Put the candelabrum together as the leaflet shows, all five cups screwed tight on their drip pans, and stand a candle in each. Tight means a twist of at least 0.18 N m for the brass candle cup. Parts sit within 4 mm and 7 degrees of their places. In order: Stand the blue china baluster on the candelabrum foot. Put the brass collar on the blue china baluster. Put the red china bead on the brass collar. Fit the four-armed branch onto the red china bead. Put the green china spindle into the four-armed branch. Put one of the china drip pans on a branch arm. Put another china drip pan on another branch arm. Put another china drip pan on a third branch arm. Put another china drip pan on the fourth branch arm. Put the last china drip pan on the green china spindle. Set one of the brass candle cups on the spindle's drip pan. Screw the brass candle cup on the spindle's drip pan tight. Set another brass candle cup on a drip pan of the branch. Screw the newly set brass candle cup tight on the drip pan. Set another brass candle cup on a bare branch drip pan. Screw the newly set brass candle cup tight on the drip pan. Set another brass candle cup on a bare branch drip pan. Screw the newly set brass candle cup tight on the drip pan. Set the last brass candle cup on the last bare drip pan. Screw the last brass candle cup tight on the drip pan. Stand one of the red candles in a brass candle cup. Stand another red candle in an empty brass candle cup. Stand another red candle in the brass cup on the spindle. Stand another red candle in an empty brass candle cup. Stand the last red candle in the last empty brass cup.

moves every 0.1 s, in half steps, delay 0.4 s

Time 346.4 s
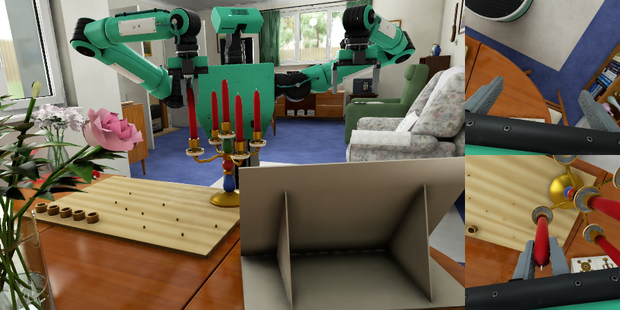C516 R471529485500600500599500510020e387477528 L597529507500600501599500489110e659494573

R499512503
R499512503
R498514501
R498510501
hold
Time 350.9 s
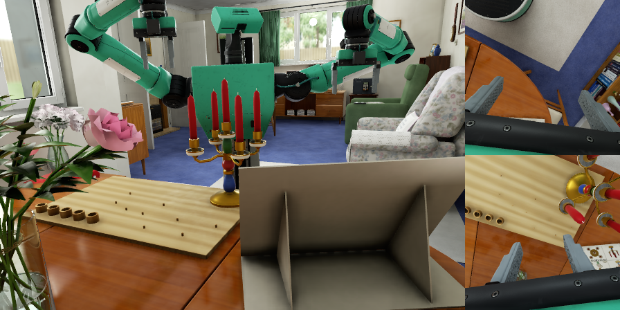C516 R450502485500600500600500510060e378472540 L597529507500600501599500489110e659494573

done
